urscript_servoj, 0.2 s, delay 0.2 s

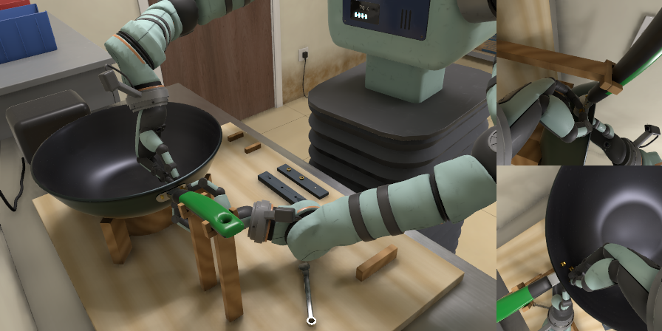R joints 71 36 -56 76 107 -83 153, 576 -20 1016, 1 88 -47, 26 -45 -85, 0, tips 11 37 104, 18 42 105, 3 43 105. L joints 57 33 -81 73 -93 -44 -27, 575 0 1006, 21 -72 67, -78 29 56, 3, tips 15 -27 90, 16 -48 91, 5 -37 55. Torso joints 302. Base. Camera 831 484 1397, -52 -65 -56, -75 66 -7
servoj([1.2470, 0.6338, -0.9752, 1.3320, 1.8671, -1.4449, 2.6638]) # right
rq_move(255) # right
set_thumb([0.011, 0.037, 0.104]) # right
set_index([0.018, 0.042, 0.105]) # right
set_middle([0.003, 0.043, 0.105]) # right
servoj([0.9883, 0.5846, -1.4058, 1.2811, -1.6292, -0.7671, -0.4787]) # left
rq_move(246) # left
set_thumb([0.015, -0.027, 0.090]) # left
set_index([0.016, -0.048, 0.091]) # left
set_middle([0.005, -0.037, 0.055]) # left
set_torso([0.302])
set_base([0.000, 0.000, 0.0000])

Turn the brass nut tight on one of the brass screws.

servoj([1.2473, 0.6313, -0.9759, 1.3292, 1.8660, -1.4443, 2.6632]) # right
set_thumb([0.013, 0.040, 0.102]) # right
set_index([0.018, 0.038, 0.103]) # right
set_middle([0.003, 0.042, 0.104]) # right
servoj([1.2289, 0.7461, -1.6178, 1.4655, -1.7101, -0.4479, 0.2185]) # left
rq_move(235) # left
set_thumb([0.015, -0.026, 0.090]) # left
set_index([0.015, -0.053, 0.091]) # left
set_middle([0.005, -0.037, 0.060]) # left
set_base([0.000, 0.000, 0.0002])
